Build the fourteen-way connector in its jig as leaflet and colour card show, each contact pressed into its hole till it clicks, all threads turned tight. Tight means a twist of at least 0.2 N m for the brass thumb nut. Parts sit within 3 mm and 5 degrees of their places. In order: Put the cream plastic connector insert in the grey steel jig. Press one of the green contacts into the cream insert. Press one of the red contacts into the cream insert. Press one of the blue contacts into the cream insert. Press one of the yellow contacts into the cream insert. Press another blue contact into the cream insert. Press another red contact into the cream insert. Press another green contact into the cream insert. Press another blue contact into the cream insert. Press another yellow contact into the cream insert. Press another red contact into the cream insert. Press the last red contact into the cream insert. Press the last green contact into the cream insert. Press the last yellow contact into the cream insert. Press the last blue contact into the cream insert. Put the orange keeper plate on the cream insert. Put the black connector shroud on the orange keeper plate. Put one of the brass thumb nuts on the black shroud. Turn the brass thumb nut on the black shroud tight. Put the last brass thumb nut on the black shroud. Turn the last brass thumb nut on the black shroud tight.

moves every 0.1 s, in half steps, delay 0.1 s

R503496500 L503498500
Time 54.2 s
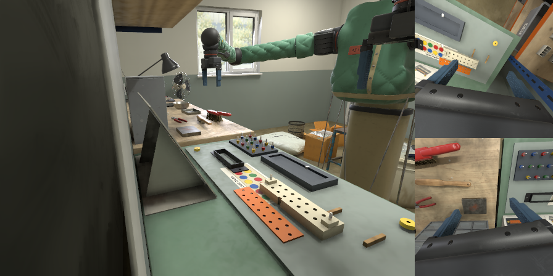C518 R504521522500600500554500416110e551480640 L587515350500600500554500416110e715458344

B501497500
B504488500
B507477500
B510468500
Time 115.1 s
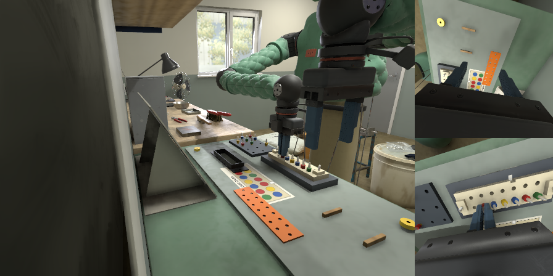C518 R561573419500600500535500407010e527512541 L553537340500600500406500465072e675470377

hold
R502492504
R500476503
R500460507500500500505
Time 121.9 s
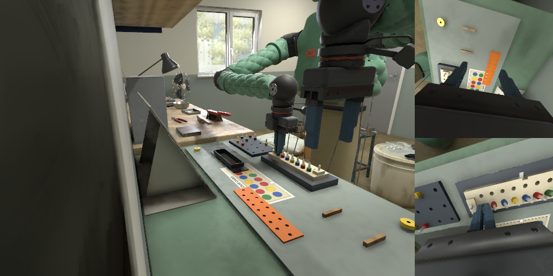C518 R560573424500600500535500406005e523513546 L553537340500600500406500465072e675470377

hold
hold
R502492504
R502478504
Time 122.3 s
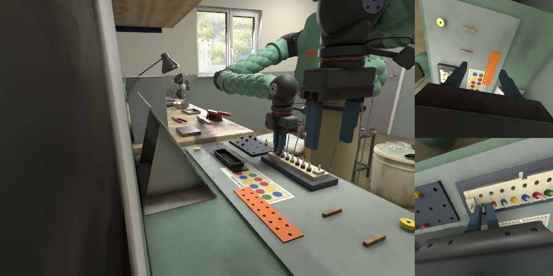C518 R559573424500600501535500406013e523513546 L553537340500600500406500465072e675470377

R501462508497500500505
R497460532
R492464563500500500500
R490478589e471508561
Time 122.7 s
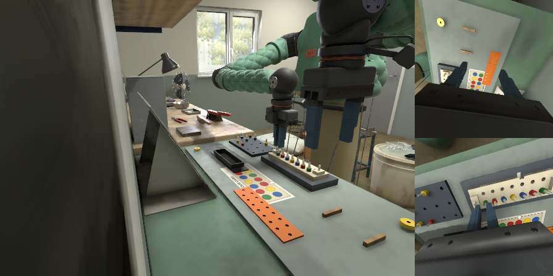C518 R559566429500600499535500406018e519509552 L553537340500600500406500465072e675470377

R489490601e469514574
R488498605e470514579
R488500605e472512581
R490500603
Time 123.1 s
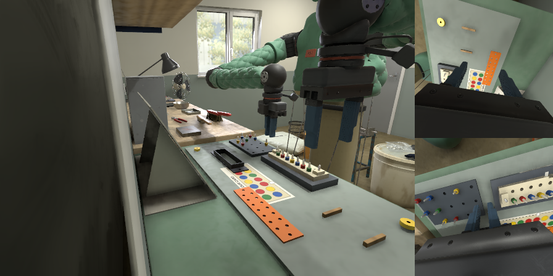C518 R556564450500600499535499406018e511511571 L553536340500600500406500465072e675470377

R488500605
R488498602
R489500601
R491510585
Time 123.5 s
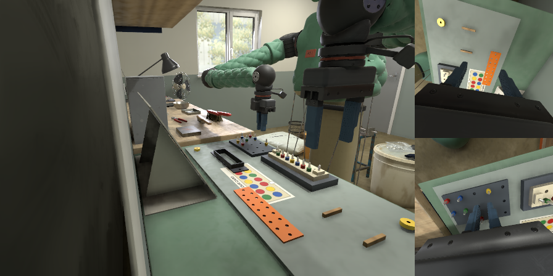C518 R554564469500600499535499406018e506511587 L553536340500600500406500465072e675470377

R494522563
R499534536
R499542514
R501542506
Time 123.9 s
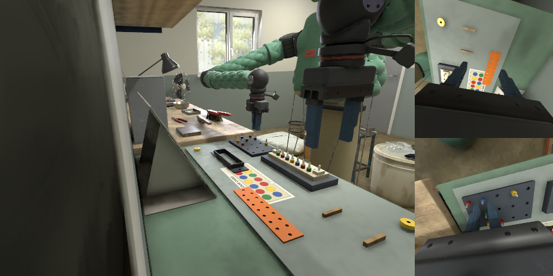C518 R553571483500600500535500406018e505514601 L553536340500600500406500465072e675470377

R500534503
R500518503
hold
hold
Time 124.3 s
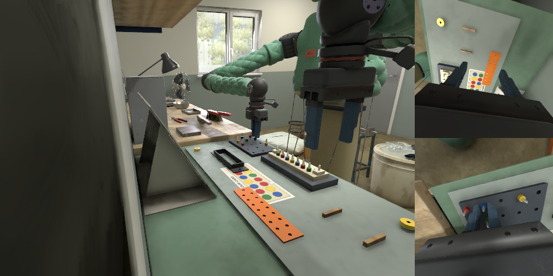C518 R552577483500600500535500406018e506517601 L553537340500600500406500465072e675470377

hold
R500498503500498500482
hold
hold
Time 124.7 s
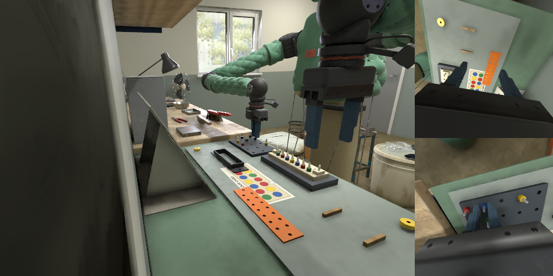C518 R552577484500600500535500406017e506517601 L553536340500600500406500465072e675470377

hold
R500494503
R502480501
R502464501
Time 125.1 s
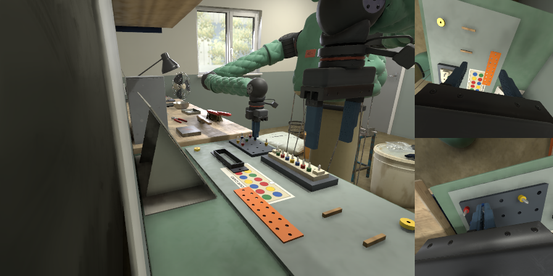C518 R552576484500600500536500407005e506516601 L553537340500600500406500465072e675470377

R503442500
R503428492
R512438462
R523458428
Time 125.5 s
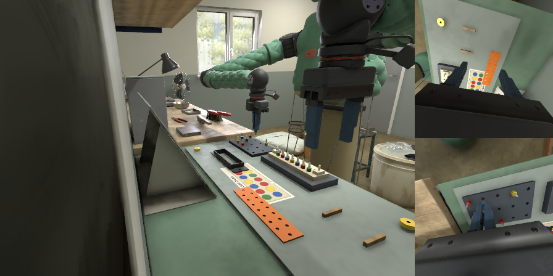C518 R553564481500600500536500407005e504510596 L553536340500600500406500465072e675470377

R527480408
R529490402e529510395
R529494405
R529494405
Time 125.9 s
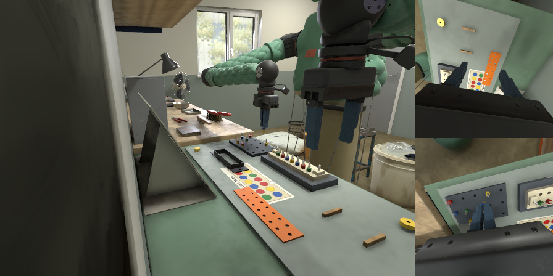C518 R559560461500600501536501407005e509510574 L553537340500600500406500465072e675470377

R528494407
R529494405
R530496403
R529496402
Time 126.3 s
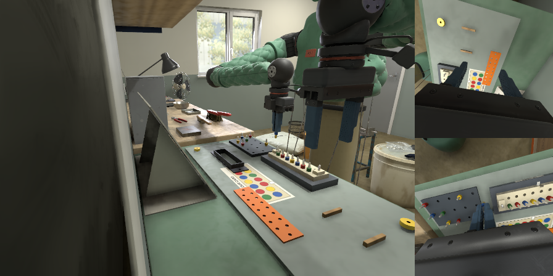C518 R564560442500600501536501407005e515509559 L553536340500600500406500465072e675470377

R529494402
R529494402e563498402
R526494405e566500409
R529494405
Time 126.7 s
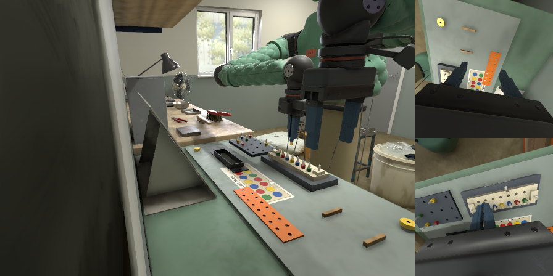C518 R571560417500600501536501407005e529507534 L553537340500600500406500465072e675470377

R526496410
R524500419
R518516441
R510530465
